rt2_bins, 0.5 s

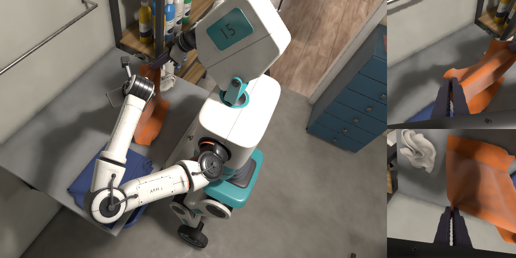R 425 -74 446, 60 19 -77, -30 95 0, 6. L 430 144 468, 56 -30 -78, -46 -89 1, 6. Base. Camera 3 602 1201, 16 -53 -83, -88 -45 12

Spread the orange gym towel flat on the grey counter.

0 159 128 95 129 126 113 241 162 127 94 127 126 130 240 128 128 128
